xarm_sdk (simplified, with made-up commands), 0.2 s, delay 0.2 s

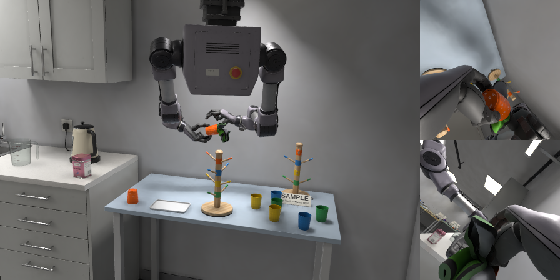R 534 -37 1203, 24 83 -50, 5 50 86, 56, tips 14 12 125, 24 82 125, 5 82 125, -11 40 66, -27 38 60. L 539 -27 1157, -22 -94 26, -4 28 96, 42, tips 13 -16 124, 23 -73 125, 5 -74 125, -12 -43 56, -28 -40 51. Base. Camera -1498 201 1568, 97 -11 -22, -11 -99 3
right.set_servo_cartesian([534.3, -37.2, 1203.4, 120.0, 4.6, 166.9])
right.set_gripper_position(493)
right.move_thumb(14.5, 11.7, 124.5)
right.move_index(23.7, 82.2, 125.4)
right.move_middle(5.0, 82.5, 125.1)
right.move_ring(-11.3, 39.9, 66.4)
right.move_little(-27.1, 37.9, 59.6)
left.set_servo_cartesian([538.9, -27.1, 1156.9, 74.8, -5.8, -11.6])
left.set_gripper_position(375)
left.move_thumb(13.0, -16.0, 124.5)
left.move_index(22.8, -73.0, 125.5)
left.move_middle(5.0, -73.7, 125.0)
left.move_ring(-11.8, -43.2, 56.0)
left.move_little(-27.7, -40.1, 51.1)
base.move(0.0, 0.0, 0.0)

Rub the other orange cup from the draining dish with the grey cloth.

right.set_servo_cartesian([507.1, -31.5, 1196.4, 122.9, 41.7, 175.4])
right.set_gripper_position(361)
right.move_thumb(15.0, 16.4, 124.3)
right.move_index(23.9, 82.1, 125.3)
right.move_middle(5.0, 82.9, 125.1)
right.move_ring(-11.5, 40.0, 65.7)
right.move_little(-27.3, 37.8, 59.1)
left.set_servo_cartesian([538.3, -27.9, 1156.7, 75.2, 7.4, -14.1])
left.set_gripper_position(246)
left.move_thumb(17.5, -49.8, 115.6)
left.move_index(21.7, -57.1, 121.5)
left.move_middle(5.0, -58.1, 120.1)
left.move_ring(-11.7, -42.8, 56.0)
left.move_little(-27.6, -40.2, 51.2)
